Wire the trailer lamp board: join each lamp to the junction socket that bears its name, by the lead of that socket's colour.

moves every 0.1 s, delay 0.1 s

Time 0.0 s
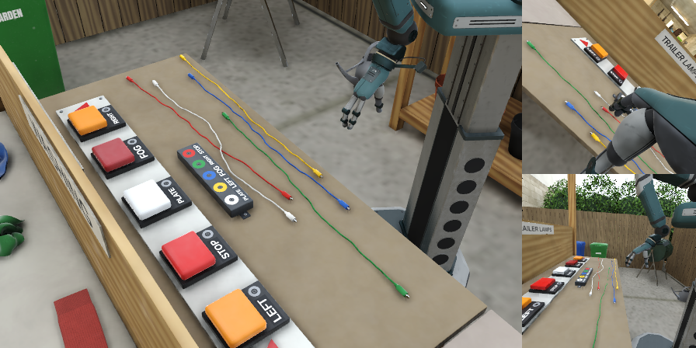C542 R571701531500600500420500439096t515488623i521606624m504606625e558570526

hold
B500500497
B500500488
B500500474
B500500462
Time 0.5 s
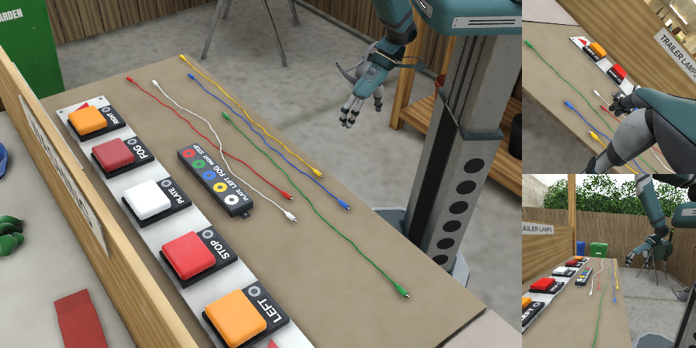C542 R570701533500600500419500441096t515488623i521606624m504606625e557570527

R499500501 B500500451
B500500442
B500500434
B500500428
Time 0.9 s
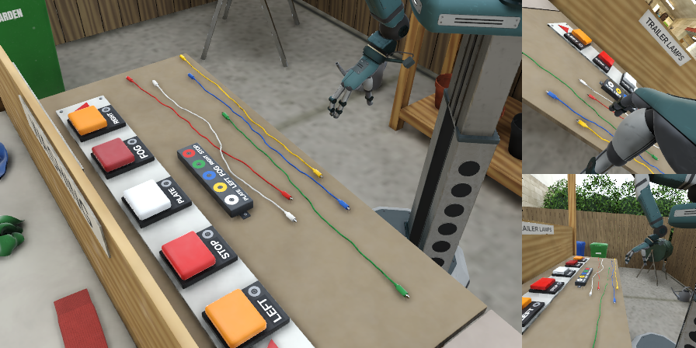C542 R564701544500600500411500454096t515488623i521606624m504606625e551570539

R500500501 B500500424
B500500422
B500500423
B500500425
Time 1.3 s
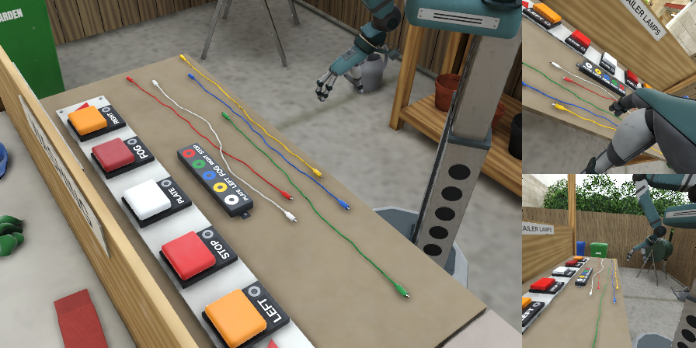C542 R558701562500600500403500476096t515488623i521606624m504606625e545570559

B500500430
B500500437
B500500445
B500500454
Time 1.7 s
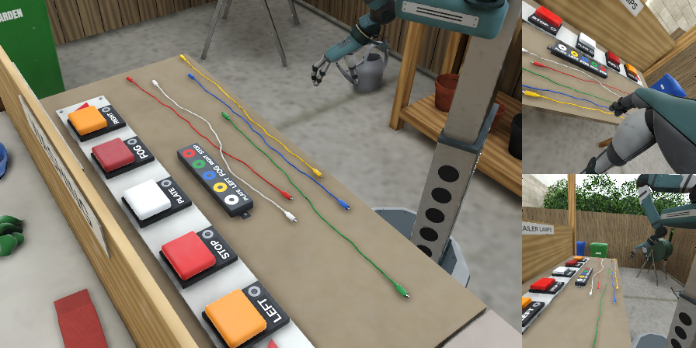C542 R557701578500600500400500496096t515488623i521606624m504606625e543570579

B500500466
B500500478
R500500499 B500500491
B505500499
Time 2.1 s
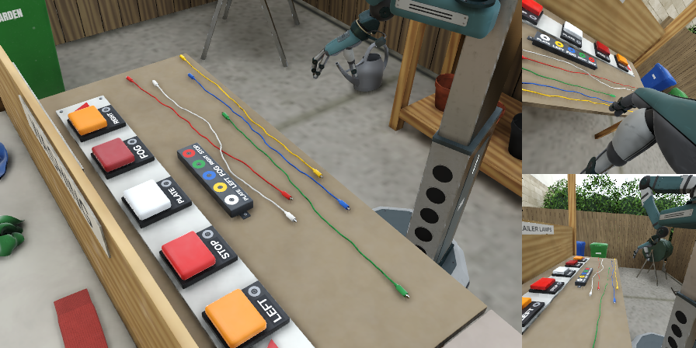C542 R557701585500600500400500505096t515488623i521606624m504606625e544570590

B515500503
R499500501 B528500505
B539500506
B548500507
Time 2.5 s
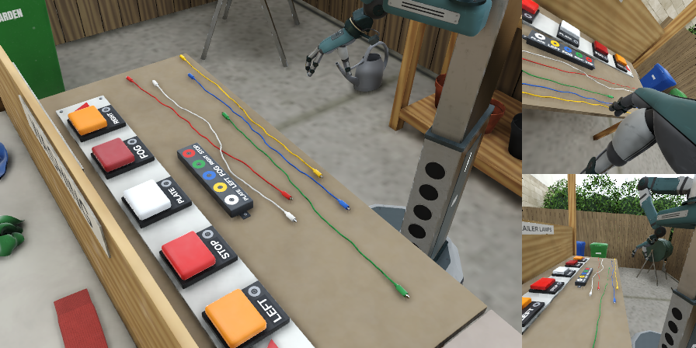C542 R551701589500600500400500504096t515488623i521606624m504606625e539570593

B555500508
B561501509
B564501509
B566500508
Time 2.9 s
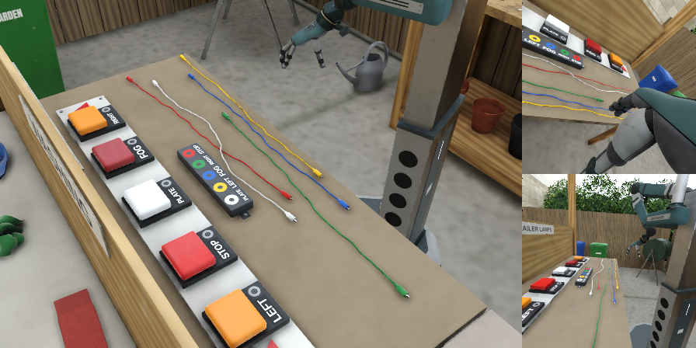C542 R531701602500600500400500502096t515488623i521606624m504606625e520570604

B565500507
B563501509
B557501509
B549500505
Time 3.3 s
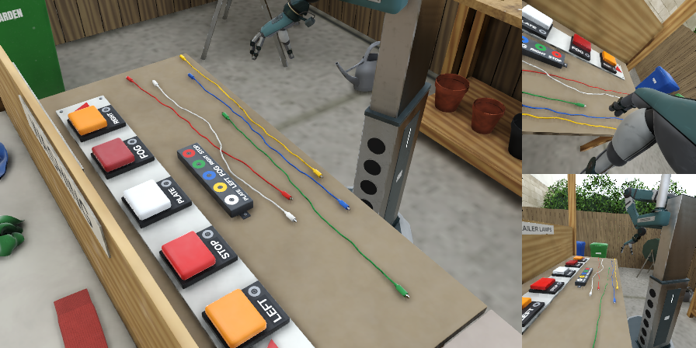C542 R508701616500600500400500499096t515488623i521606624m504606625e497570618

B540500503
B530500504
B518500503
B507500502
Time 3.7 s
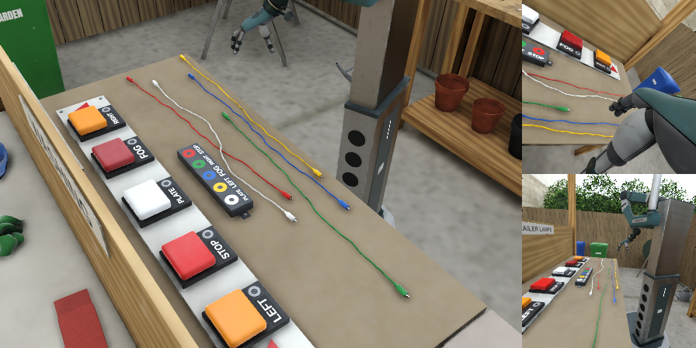C542 R494701624500600499400500498096t515488623i521606624m504606625e482570627

B501500505
B499500512
B500500521
B500500530
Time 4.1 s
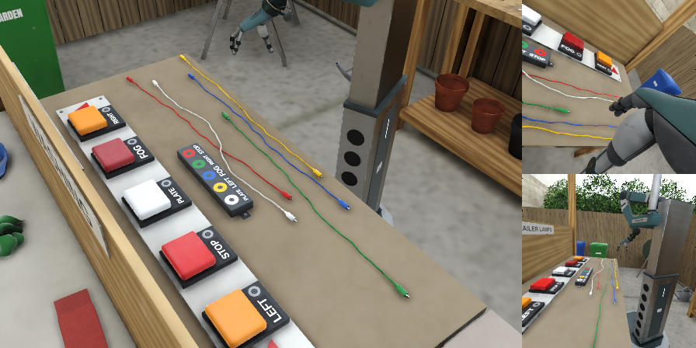C542 R494701622500600500400500496096t515488623i521606624m504606625e480570626

B500500538
B500500545
R501500499 B500500552
B500500559
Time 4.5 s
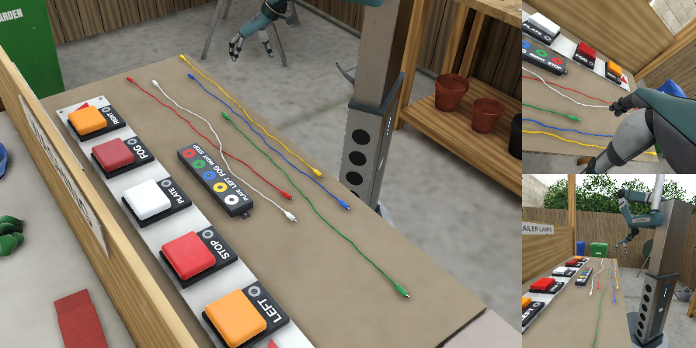C542 R494701612500600500401500484096t515488623i521606624m504606625e480570616

B500500564
B500500570
B500500574
B500500577
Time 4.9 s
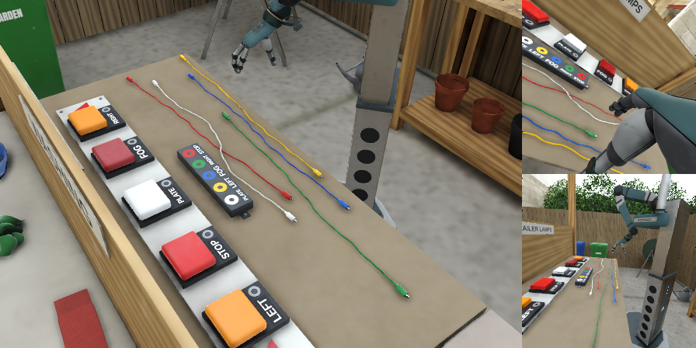C542 R498701596500600500407500464096t515488623i521606624m504606625e483570598

B500500579
B500500582
B500500584
B500500584
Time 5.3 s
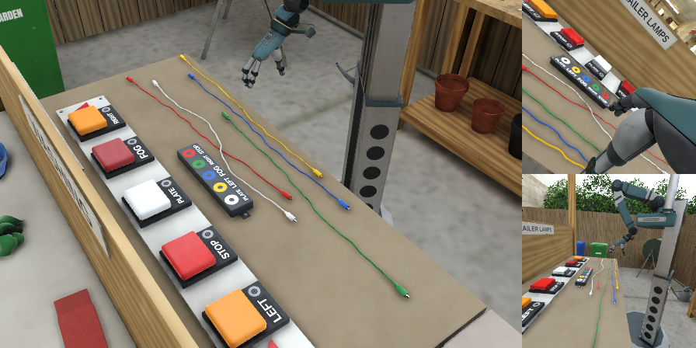C542 R506701579500600500418500443096t515488623i521606624m504606625e491570577

B500500583
B500500581
B500500578
B500500575
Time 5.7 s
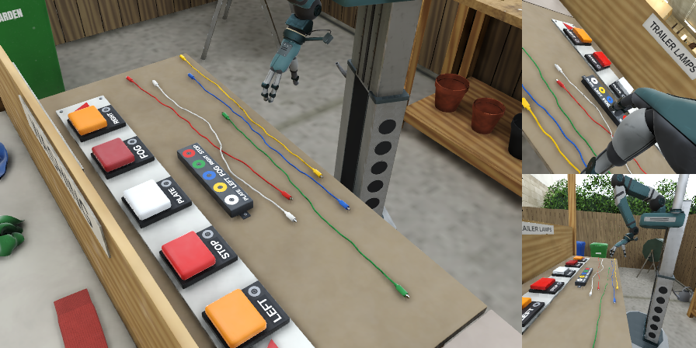C542 R519701563501600500434500425096t515488623i521606624m504606625e505570558

B500500570
B500500566
B500500559
B500500553
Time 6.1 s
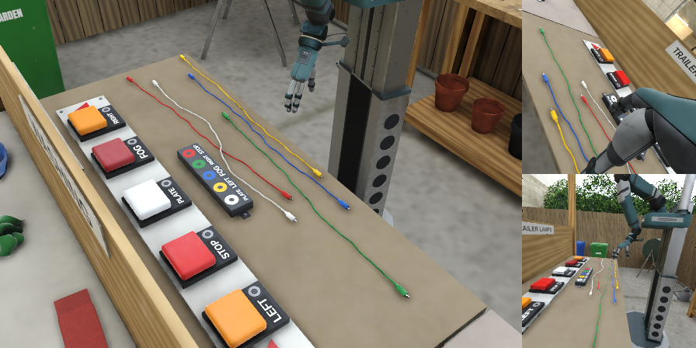C542 R532701553500600500451500413096t515488623i521606624m504606625e520570544

B500500546
B500500539
B500500531
B500500524
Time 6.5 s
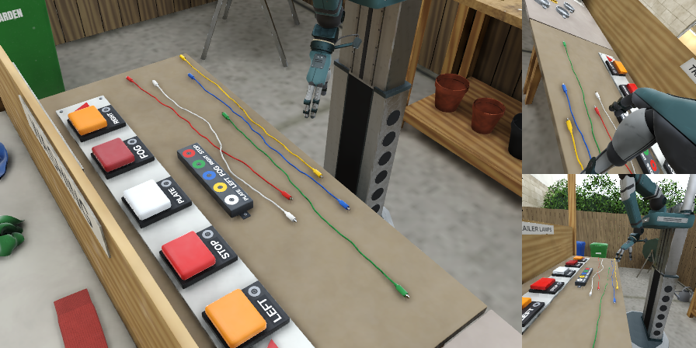C542 R541701548500600500463500407096t515488623i521606624m504606625e532570537

B500500515
R499500500
hold
hold
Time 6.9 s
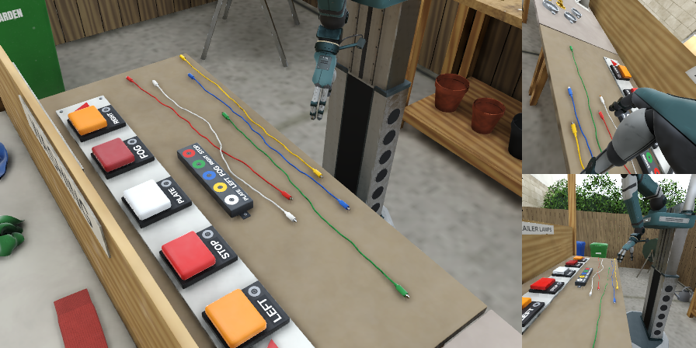C542 R544701546500600500467500406096t515488623i521606624m504606625e536570535

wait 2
Rm500499500
Ri498500500m500488501
Ri496500500m500457488
Ri495500500m501442464
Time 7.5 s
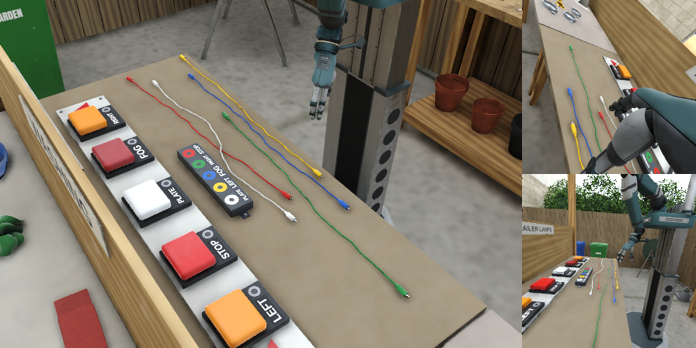C542 R544701546500600500467500406096t515488623i521606624m504603626e536570535

Rm502455454
Ri498500500m502479465
hold
Rm500498493
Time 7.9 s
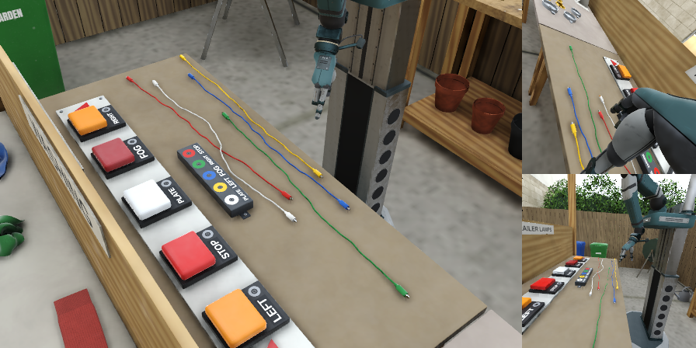C542 R544701546500600500467500406072t515488623i516604624m506545582e536570535

Rm500500495
R494500496500501500500t500510501i499489501
R481499486500504501500t500512501
R469499486500507501500t500513501i500487500
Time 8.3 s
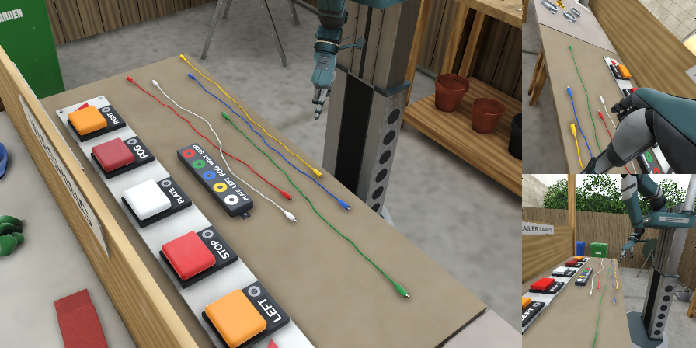C542 R543701546500600500466500406068t515490624i515603625m506544575e535570536

R461498500500510502500t500510497i500487490
R456498516500513503500t500511490i500487485
R450498526501516503500t501513483i501489484
R446498533501518504500i501491491
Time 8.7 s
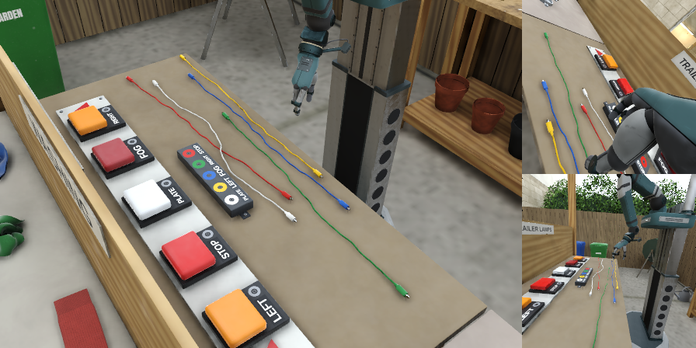C542 R528700545497600500453499412042t515507622i515582617m506544574e522566543

R446497539502518505500t501511491i502490497
R448497540503517505500t500511496i501491499
R447497538503516505500t501510499
R444498534503514505500t499500499i500497499
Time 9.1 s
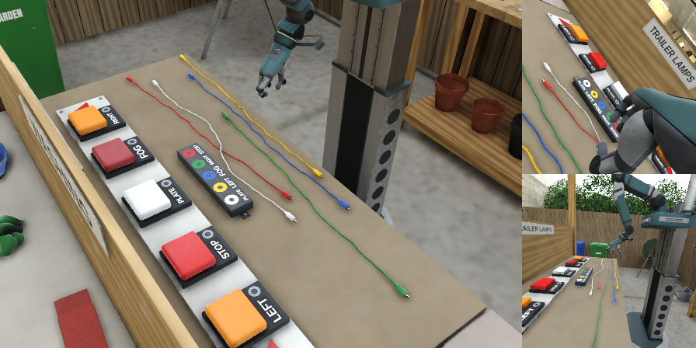C542 R505699559492600504432498427022t517520607i517570608m506544574e502564560

R442497532504512504500t500506498i502490496m500500497
R441497532504510504500t500499500i500499500m500499500
R442497532504509504500t501502500m500500501
R444497534505508504500t501500501
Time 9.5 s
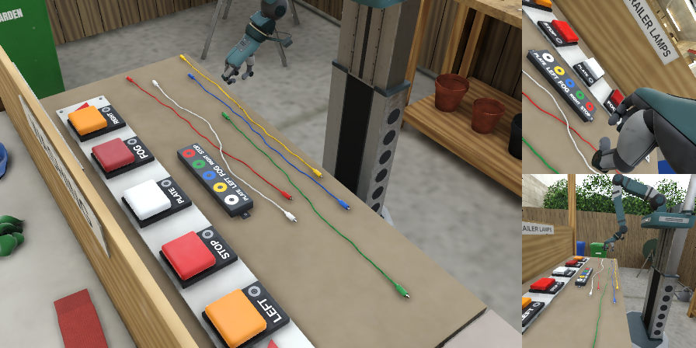C542 R481698572488599511420497441012t517526606i518563606m506544573e492560579

R445496535505506504500
R446497536505505504500t500501500
R447497537506505504500
R448497538506504503500
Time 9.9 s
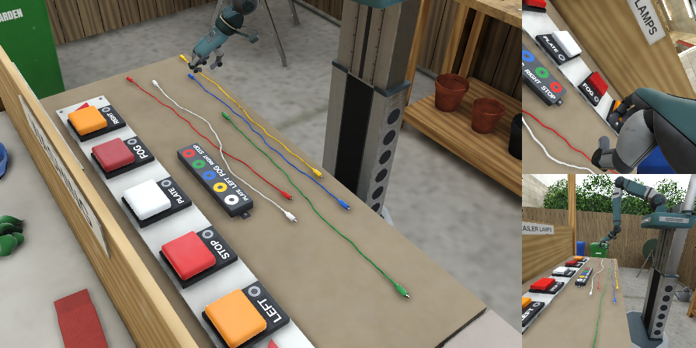C542 R457697587484597519414496449014t518526607i517567607m506544575e488558594

R449497540506503503500
R452497542507502503500
R454497544507502503500
R456497546508502503500
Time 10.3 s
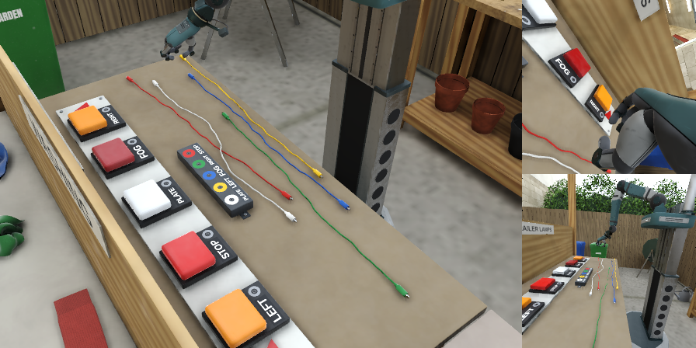C542 R435696603481594529412497453014t517527606i517567607m506544575e485559606

R459497548508501503500
R462497551509501503500
R465497553509501503500
R471497552509500502500
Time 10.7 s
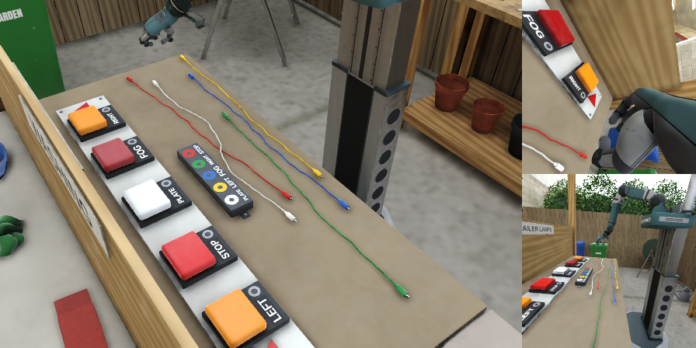C542 R416694624478589540411499454014t517527606i517567607m506544575e483564617

R478498547508500502500
R485498540507500501500
R490498532506500501500
R494499524504500501500
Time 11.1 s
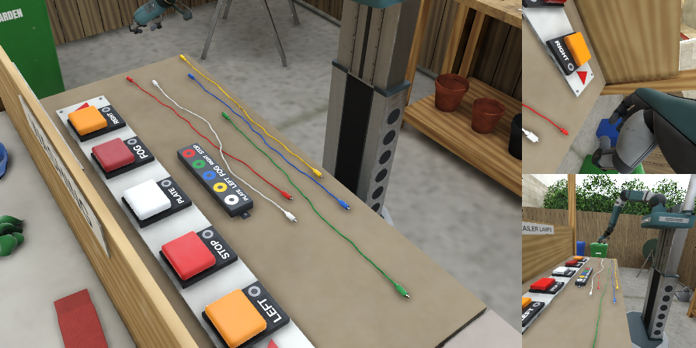C542 R405693644477583550411502455014t517527606i517567607m506544575e483569627

R496499516503500501500
R498500509
R500500504
hold
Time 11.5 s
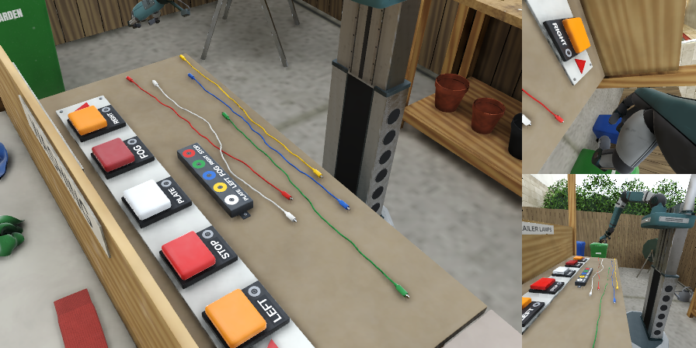C542 R403693651476581554411503455014t517527606i517567607m506544575e483571630

R500500501500500500500
hold
R500500500
hold
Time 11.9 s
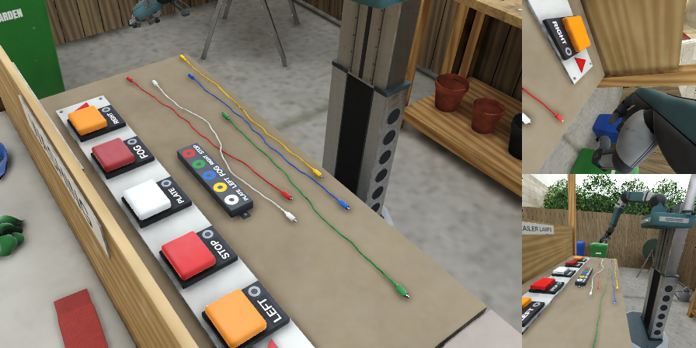C542 R403693652476581554411503455014t517527606i517567607m506544575e483571630

hold
R500499499
hold
R501500499
hold
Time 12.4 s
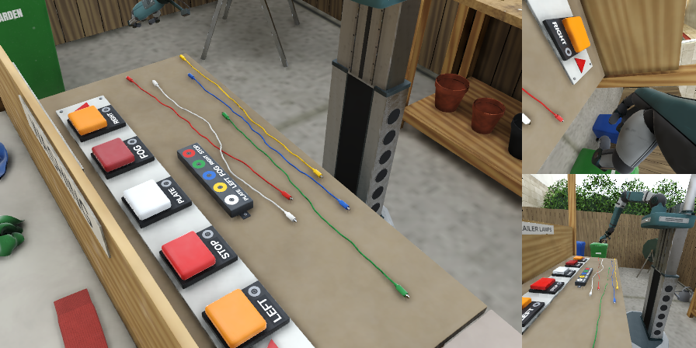C542 R403693652476581554411503455014t517527606i517567607m506544575e483570630

R500500500
hold
R500503500
R500507500e500507500
R500513500e500513500
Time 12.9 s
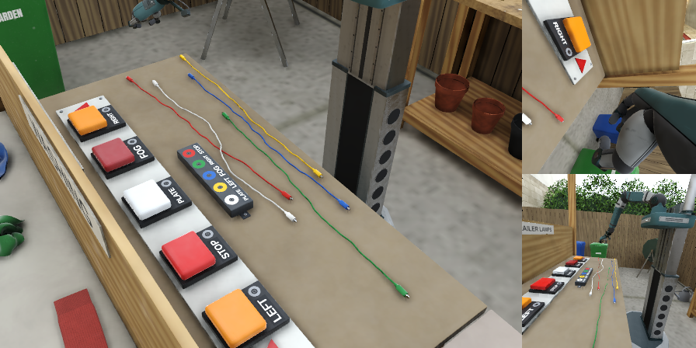C542 R403694652476581554411503455014t517527606i517567607m506544575e483571630

R500518500e500518500
R500523500e499522500
R500523500e499523500
R500520500e500521500
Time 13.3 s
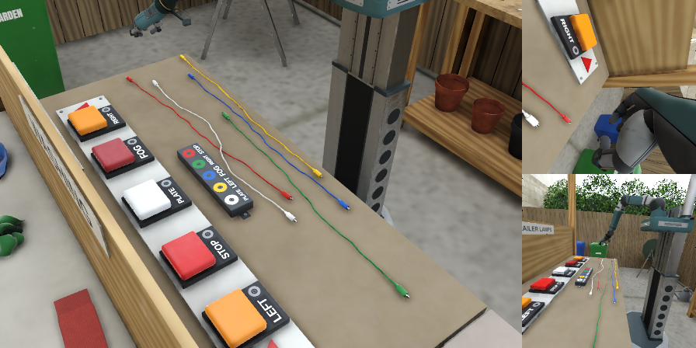C542 R403703652476581554411504455014t517527606i517567607m506544575e482579630

R500520500e500521500
R500521500e500521500
R500521500e500521500
R500521500e500521500
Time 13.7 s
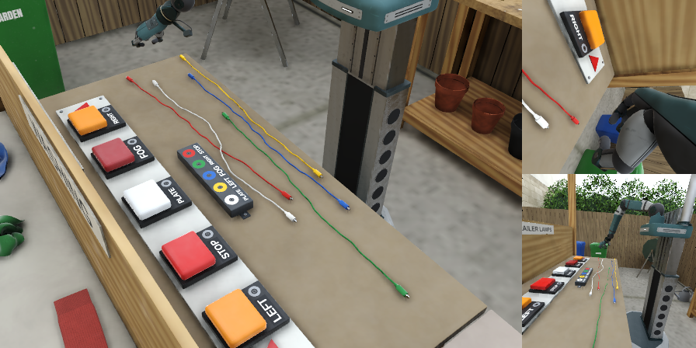C542 R403712652476581554411503455014t517527606i517567607m506544575e482588630

R500520500e500520500
R500518500e500519500
R500519500e500519500
R500519499e500519500
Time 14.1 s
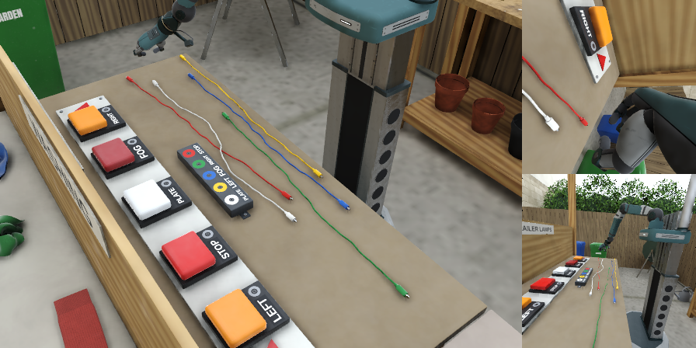C542 R403720652476581554411503455014t517527606i517567607m506544575e482597630

R500519499e500519500
R500519500e500519500
R500519500e500519500
R500517500e501518500
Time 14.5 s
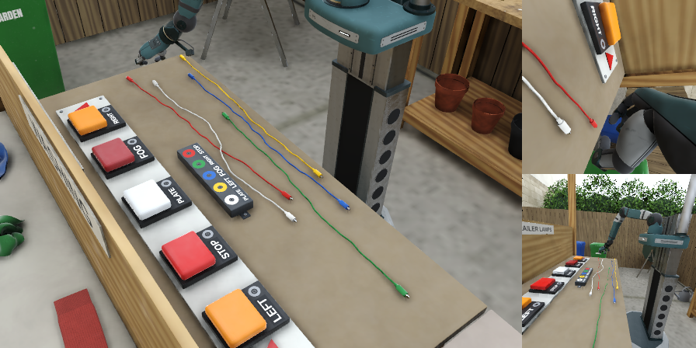C542 R403729652476581554411503455014t517527606i517567607m506544575e482605630

R500520500e500520500
R500520500e500520500
R500518500e501518500
R500513500e502514500
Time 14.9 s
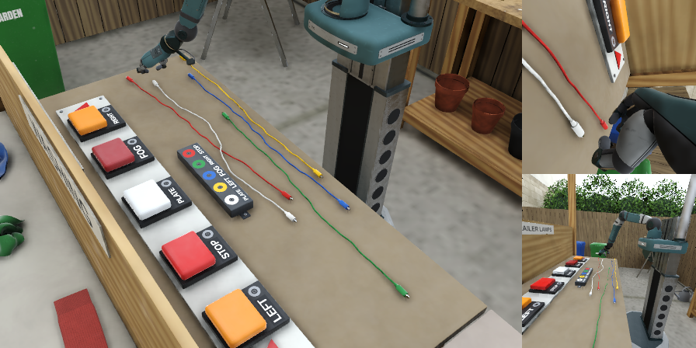C542 R403737652476581554411503455014t517527606i517567607m506544575e482614630

R501507500
hold
R500501500
hold
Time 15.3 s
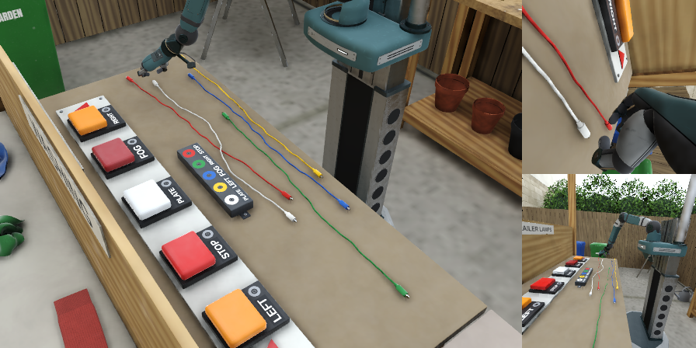C542 R403740652476581554411503455014t517527606i517567607m506544575e483617630

hold
hold
R502506501
R503512501
R503517501
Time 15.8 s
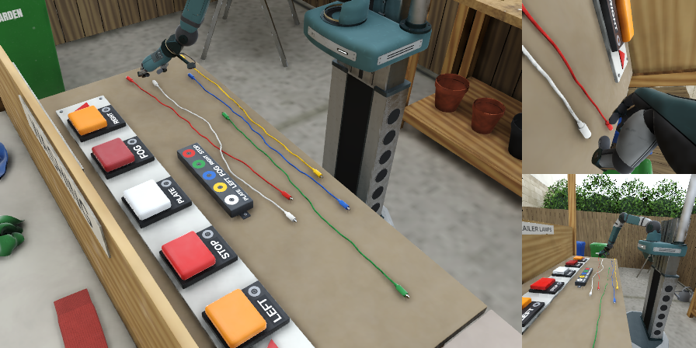C542 R404741652476581554411503455014t517527606i517567607m506544575e482618630

R503519500
R502518500
R501514500
R500510500
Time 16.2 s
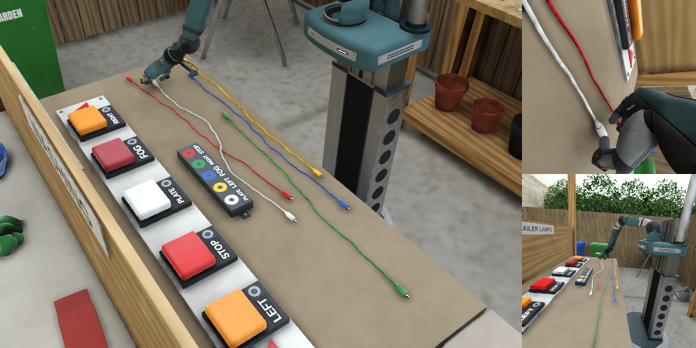C542 R405748652476581554411504455014t517527606i517567607m506544575e481624631

R500507500
hold
hold
R500501500495504498500t500505500i500495500
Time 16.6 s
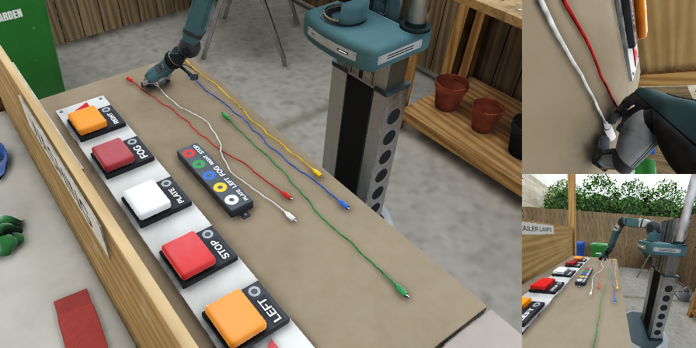C542 R405751652476581554411503455014t517527606i517567607m506544575e481627631

R500501500490509496500
R500501501488511495500
R500501501489511495500i500496501
R500501501489512496500t500501500i500496501
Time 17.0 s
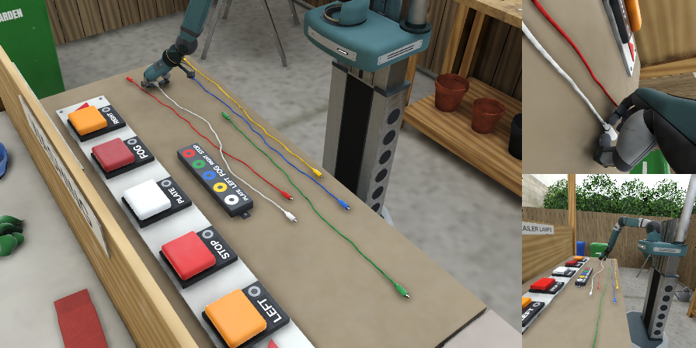C542 R405751652485587546407503465008t517531607i518563607m506544575e481626631

R500501500489512497500t500502500i500496501
R501501500493508498500t500503500i500495500
Rt500503500i500495500
Rt501502498i501497498m500500499
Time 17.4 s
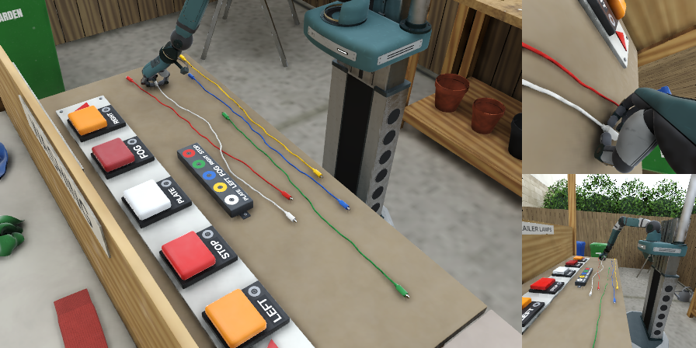C542 R405752651496594535402504479004t517533607i518559608m506544575e481626632

Rt501510494i502490494m500500497
Rt502518489i504483488
R500501501t502518490m500500497
Ri504483488m500500497
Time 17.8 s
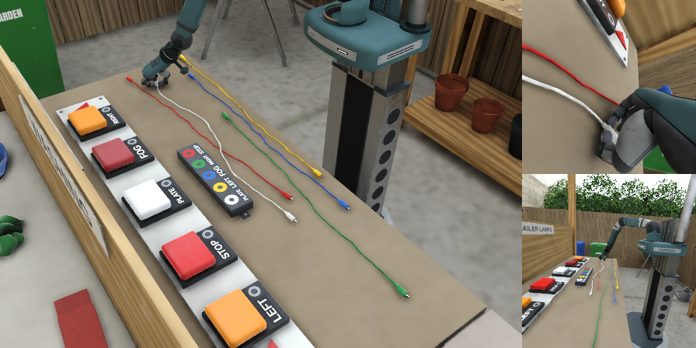C542 R406752651496594534402504479000t518535605i519557607m506544572e481626632

Rt501514492i503485490m500500497
Rt502516491i504483489m500500497
Rt502517490i504482488m500500497
Rm500500497
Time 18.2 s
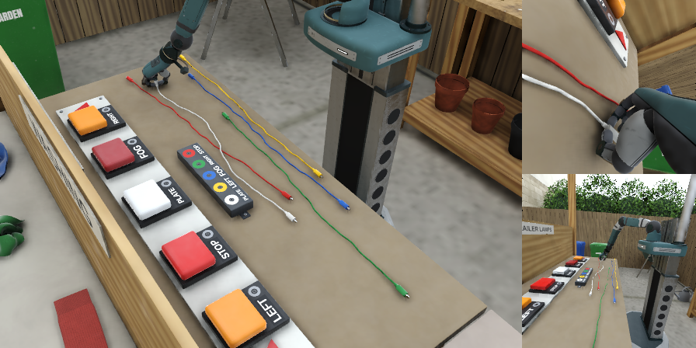C542 R406752652496594534402504479000t518536605i519557607m506544569e481626632

Rm500500497
Rm500500497
R500496500499502501500
R501487500497504503500
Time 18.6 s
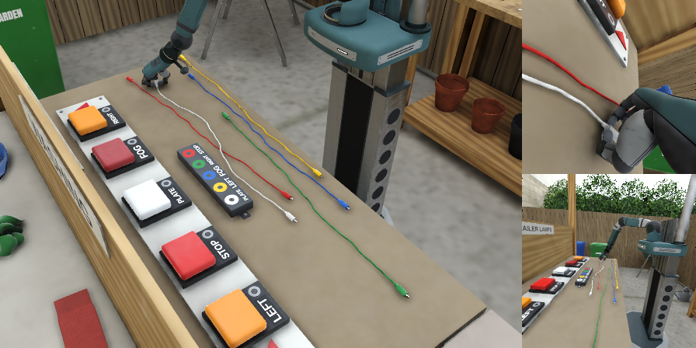C542 R406752651496594534402504479000t518536605i518557607m506544565e481626632

R502475497495507505500t502515492i504483489m500501498
R504465492493509507500t501511494i503487491
R508460482490510509500t500507497i502490494m500501498
R513459470488511510500t500506497i502491494
